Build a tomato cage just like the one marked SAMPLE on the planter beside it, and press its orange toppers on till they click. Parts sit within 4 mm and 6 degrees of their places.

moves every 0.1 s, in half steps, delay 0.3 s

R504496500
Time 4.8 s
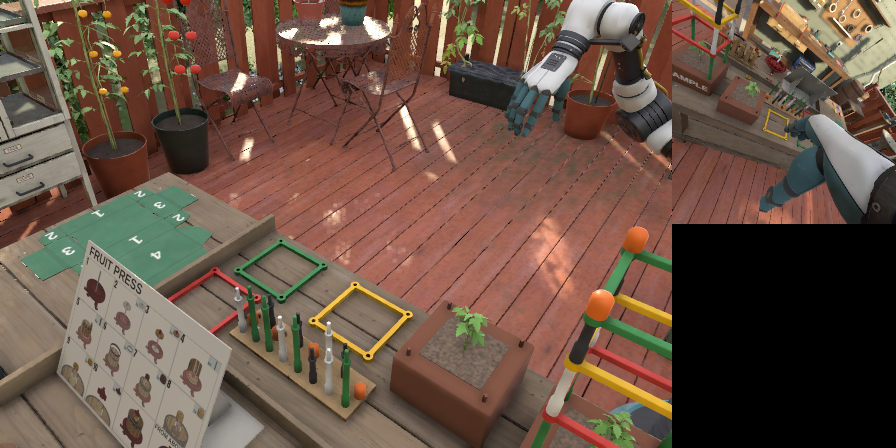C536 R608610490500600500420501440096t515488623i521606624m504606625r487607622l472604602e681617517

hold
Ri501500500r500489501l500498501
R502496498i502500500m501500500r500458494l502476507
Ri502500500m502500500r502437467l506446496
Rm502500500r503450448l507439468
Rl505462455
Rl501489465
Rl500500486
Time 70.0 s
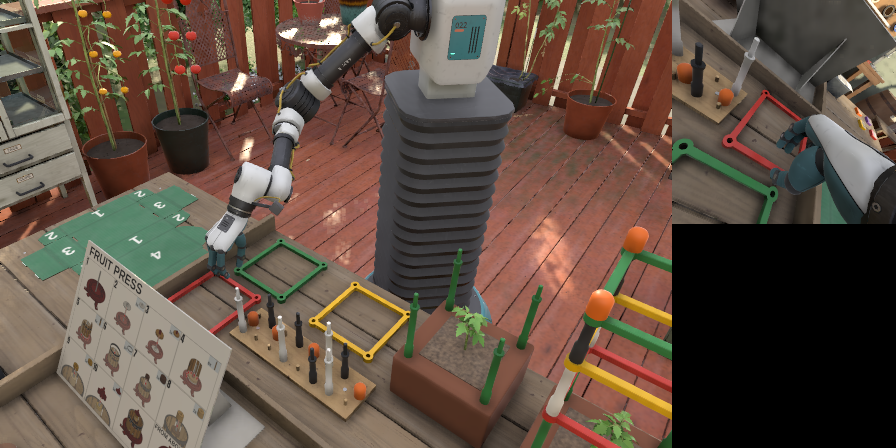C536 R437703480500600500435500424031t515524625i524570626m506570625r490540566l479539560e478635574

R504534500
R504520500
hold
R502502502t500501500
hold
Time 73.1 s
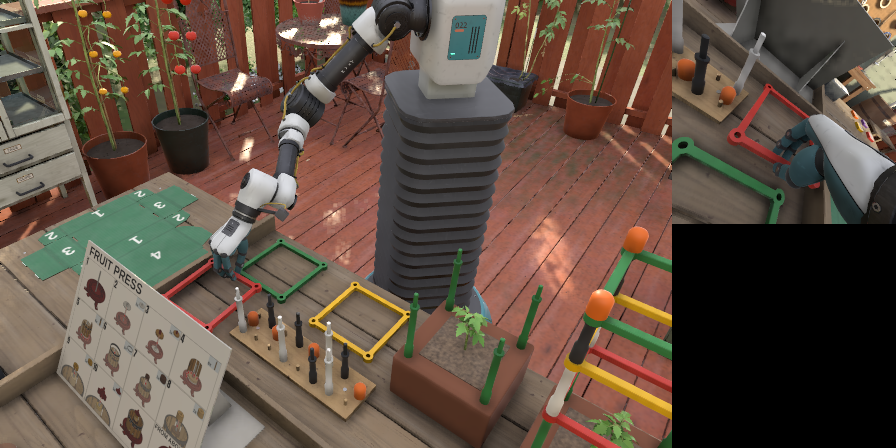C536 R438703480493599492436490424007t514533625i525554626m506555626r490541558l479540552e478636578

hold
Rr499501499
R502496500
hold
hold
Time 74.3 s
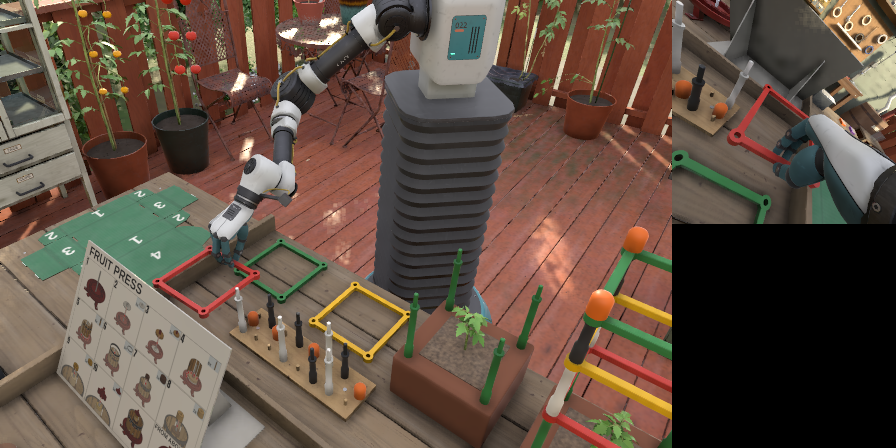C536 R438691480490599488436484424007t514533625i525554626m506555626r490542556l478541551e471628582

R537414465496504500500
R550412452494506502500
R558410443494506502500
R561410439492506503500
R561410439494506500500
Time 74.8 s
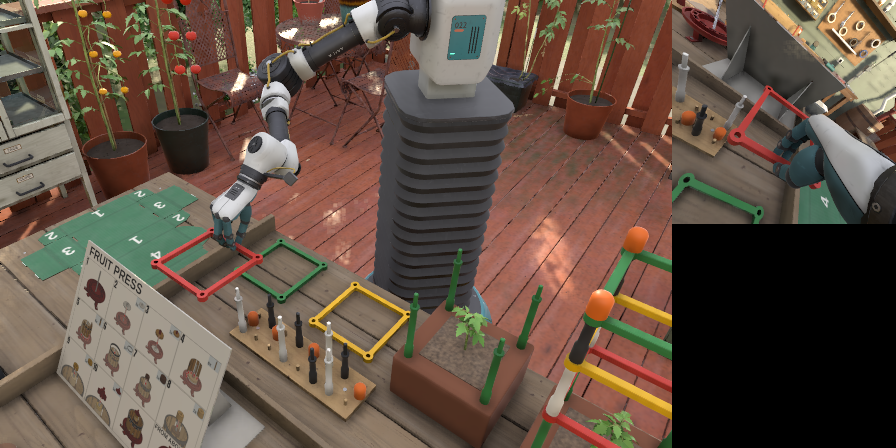C536 R444673474489598486435482426007t514533625i523554626m506555626r490543556l478541551e465618579

R561412439494506500500
R563410439494506502500
R563412439492508503500
R563410439492508503500
R563410439492506503500
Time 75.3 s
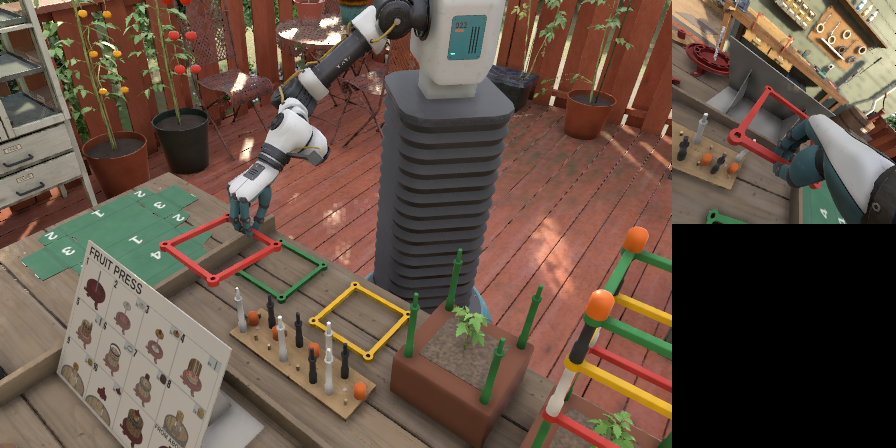C536 R458653459487598482431478431007t514533625i523554626m506555625r490543556l478541551e478633563

R563410441494504502500
R567414440494500502500
R574424444496492502500
R577448456500480502500
R574472468506468500500
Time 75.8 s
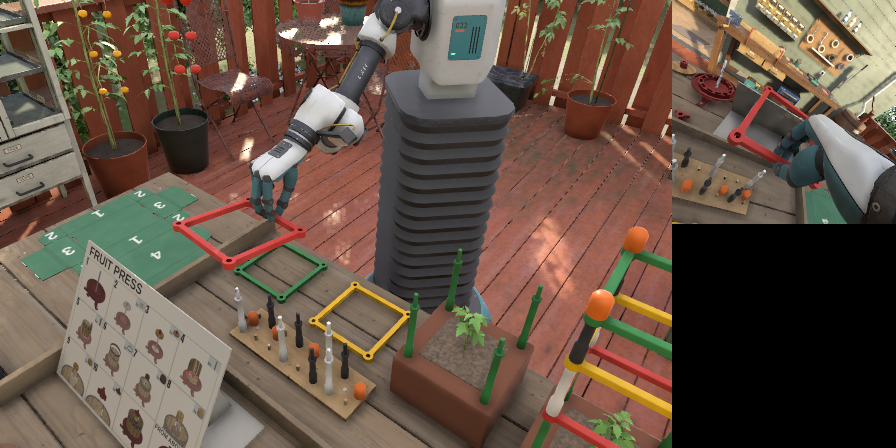C536 R475630442485596477429473435007t514533625i523554626m506555625r490543556l478541551e502638537

R570488478508462499500
R569494480508458499500
R569496480508458499500
R569494480508458497500
R569494480508460497500
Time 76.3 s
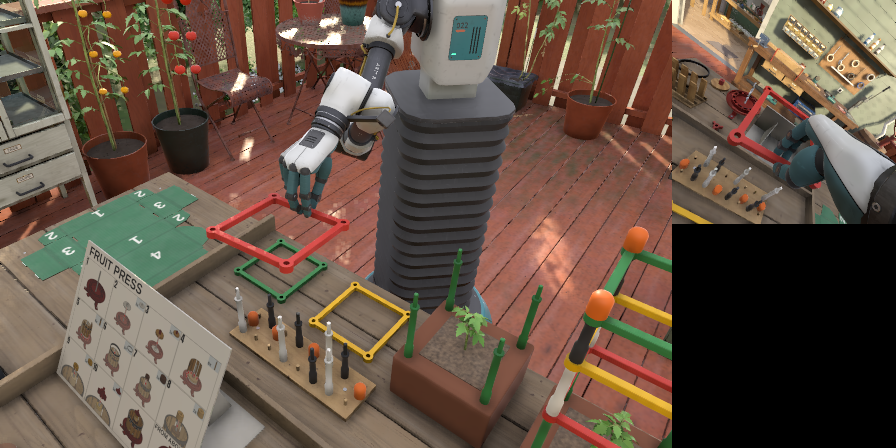C536 R491626435490597479447477419007t514533625i523554626m506555625r490543556l478541551e515636526

R569494480506460500500
R569496480506460500500
R569494480508460499500
R569494480508460497500
R569494480508460497500
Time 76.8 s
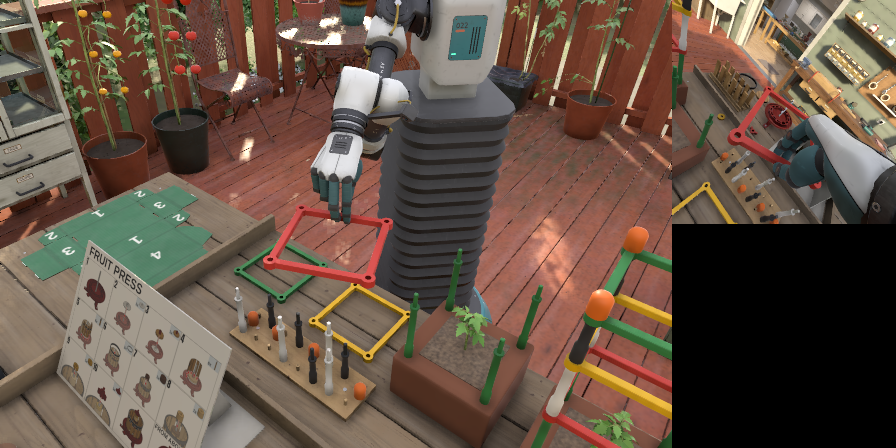C536 R509626429498599484480484403007t514533625i523554626m506555625r490543556l478541551e521633522

R569496480508460499500
R569496480508460499500
R567496481508460499500
R565498483506460498500
R561502485504458500500
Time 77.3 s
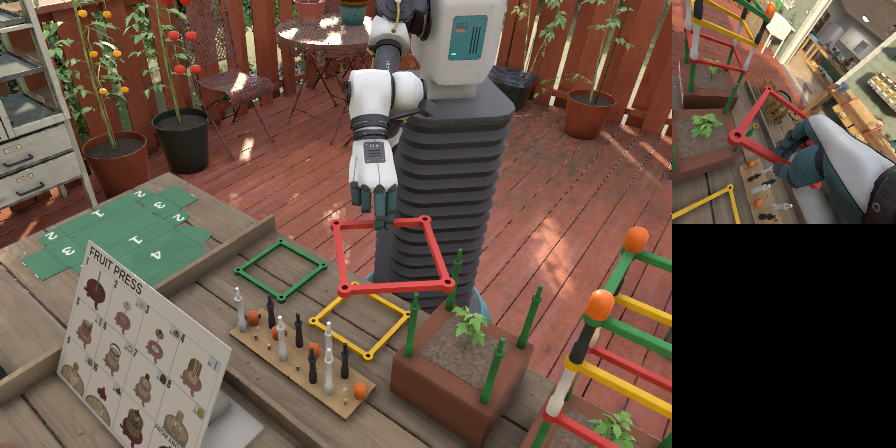C536 R525626424504600492514492401007t514533625i523554626m506555625r490543556l478541551e528627515

R555510490500460500500
R548518492496460500500
R544522494494460500500
R542524495492458501500
R540524497492460501500
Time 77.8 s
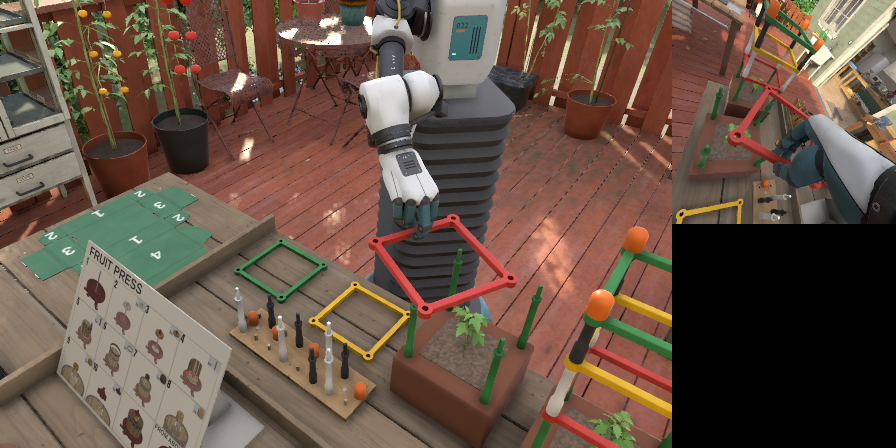C536 R538629421505600495546493411007t514533625i523554626m506555625r490543556l478541551e533622511

R538526497492462501500
R534526497494466500500
R524528498496476500500t503517495m499490495
R512532501498488500500
R504522502
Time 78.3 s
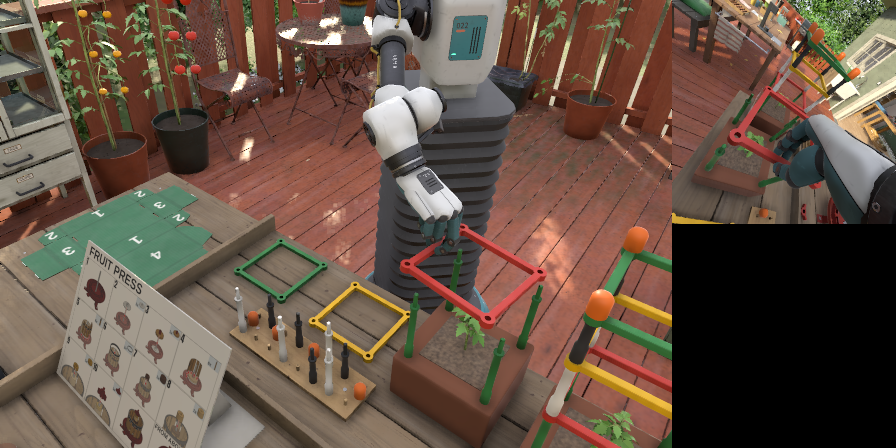C536 R546635419506600492569490429007t514533625i523554626m506555625r490543556l478541551e534621510

R502510504
R502498502498500498500
hold
hold
hold
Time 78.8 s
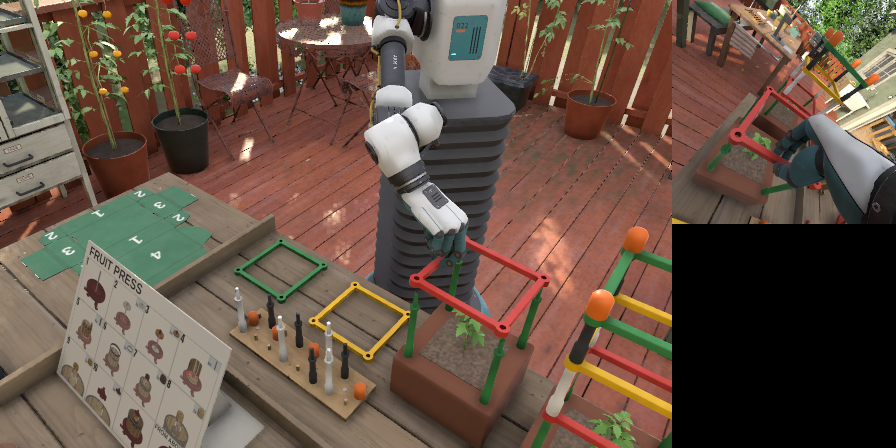C536 R548640419507599492573489433007t514533625i523554626m506555625r490543556l478541551e534622511

hold
hold
hold
R502494504
hold
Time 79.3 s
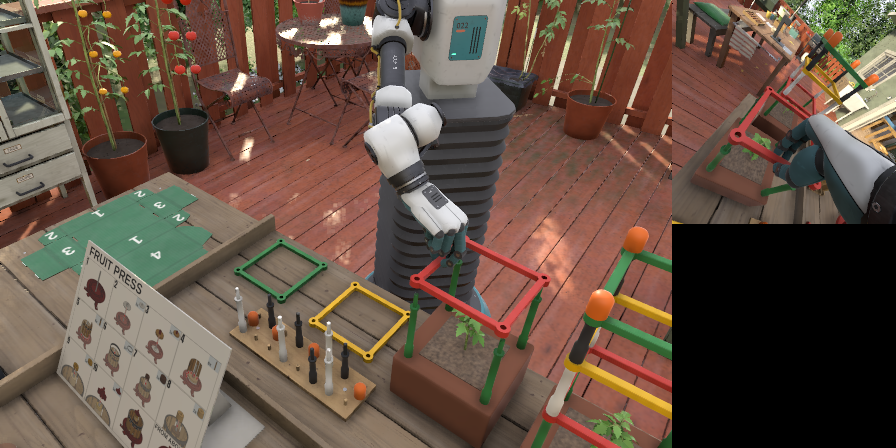C536 R548640419507599491573489433007t514533625i523554626m506555625r490543556l478541551e534622511

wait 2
R502504504500498498500
R502510502502496496500
R500516502502496494500
R500514502502496494500
R502510504
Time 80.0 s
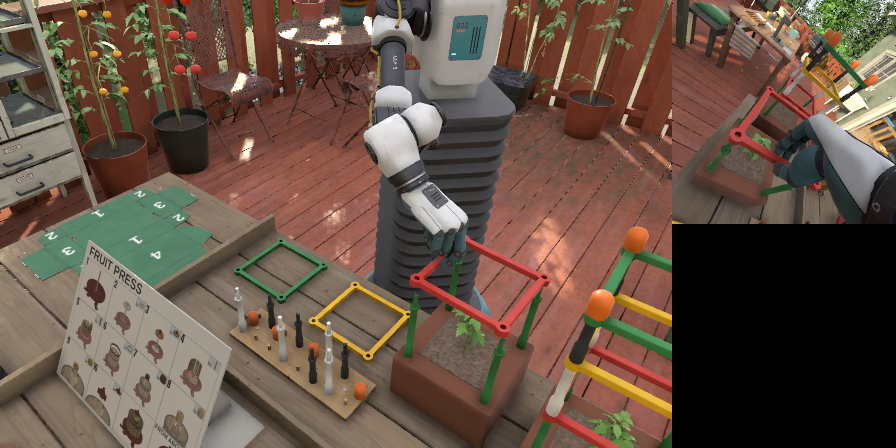C536 R548641419509599492574488434007t514533625i523554626m506555625r490543556l478541551e534622511

R502506502
R502508502
R502512504
R502510504
R502504502
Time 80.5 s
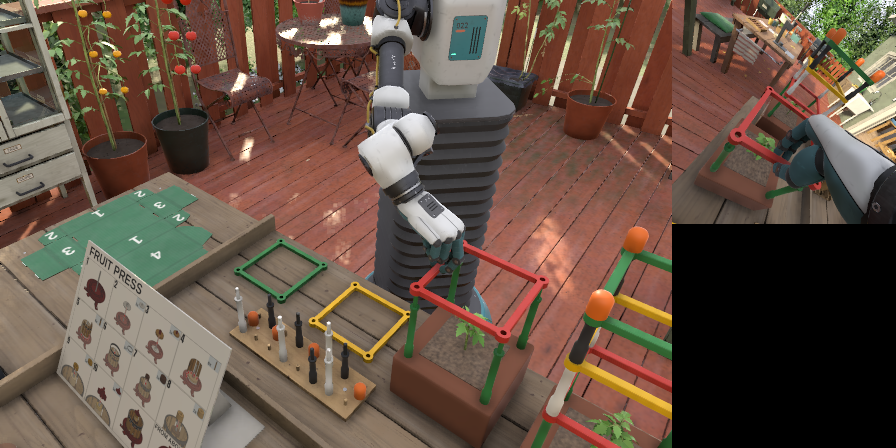C536 R548645419511599493575487435007t514533625i523554626m506555625r490543556l478541551e532622511

hold
hold
R502496504
hold
hold
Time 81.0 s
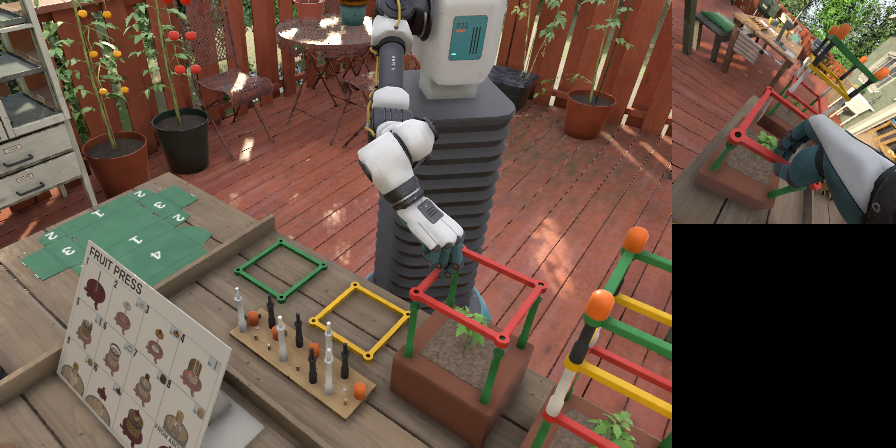C536 R548647419511599493575487435007t514533625i523554626m506555625r490543556l478541551e532623512

hold
R502508502t502517495
R502518502
R504526502498498500500
R504520502
R502512502
R502504502
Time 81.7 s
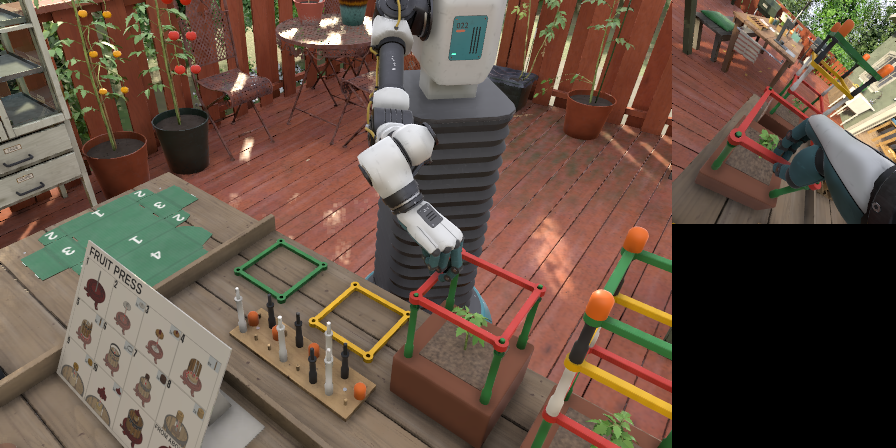C536 R548650419511599493575487435007t514533625i523554626m506555625r490543556l478541551e533624512

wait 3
Rt501509498i499494498m500495498
Rt500499500i500499500m500499500
Rt500498500i500502500m500502500
Rt500496500i500504500m500504500
Rt500491499i501513499m500512499r500499502l500499501
Rt501490499i500515499m500513499r500500504l501497503
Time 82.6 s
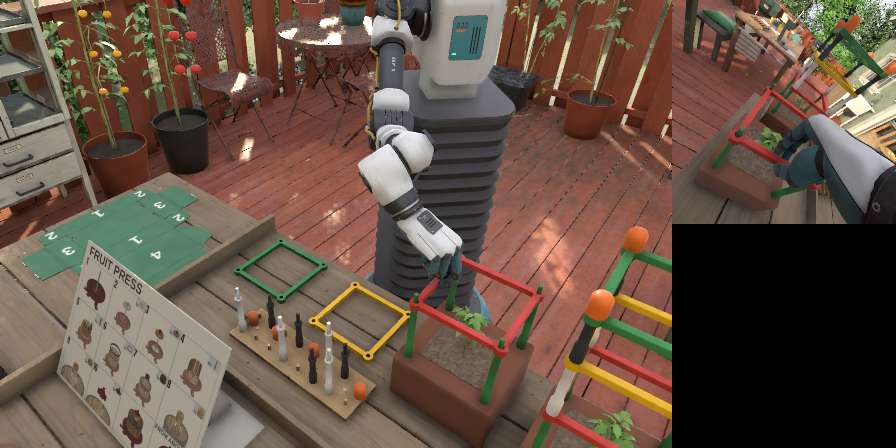C536 R548652419511599492575486436009t514531625i523555626m506555626r490543556l478541551e533624513

Rt501496500i500510500m500509500r500499503l501498505
Ri500504500r500497504
Rt500502500r500498504
Rm501500500r500498504l500500502
R500486504t500501500r500500502
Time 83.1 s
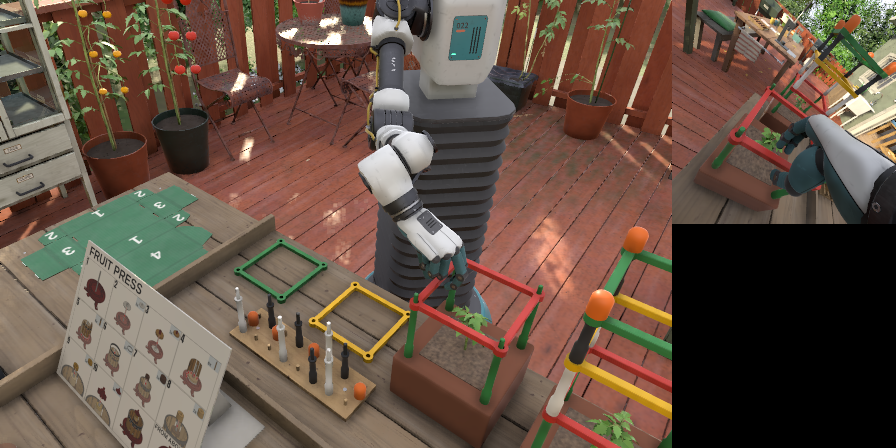C536 R548652419511599492575486436032t515523625i524570626m506569625r490541560l479539555e533624513

R500466504r500500502l500500502
R492448505500504500500
R475438508502510500500r500500502l501500502
R447456514502516502500
R416488523504524502500
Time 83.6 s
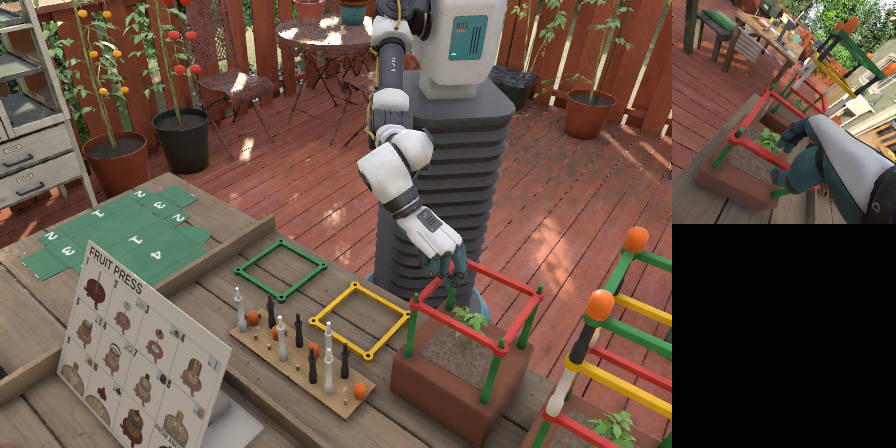C536 R548649419512599492575486435030t515524625i524570626m507569625r490540564l478539558e532624512

R396520528504532502500
R388532529504534502500
R388532527504534502500
R390530527504534502500
R390530527504534504500
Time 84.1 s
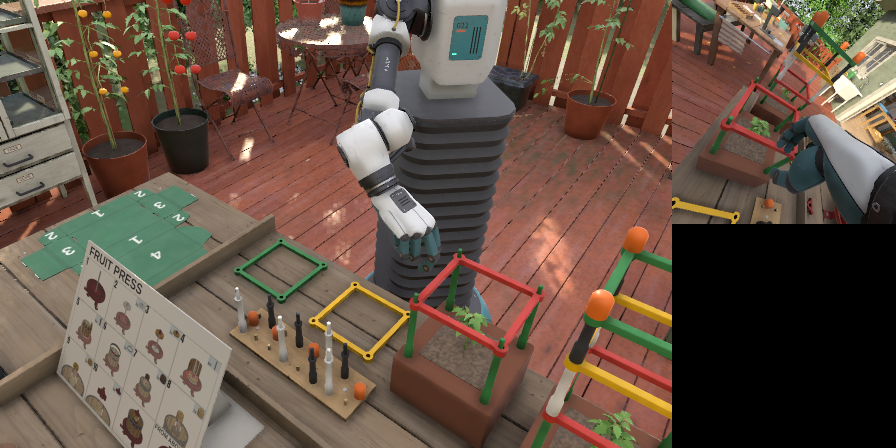C536 R530645423509599493562489422030t515524625i524570626m507569625r490540566l479539560e520628518

R390532529504534504500
R390532529504534504500
R388532529504534502500
R388530527504534502500
R390530527504534504500
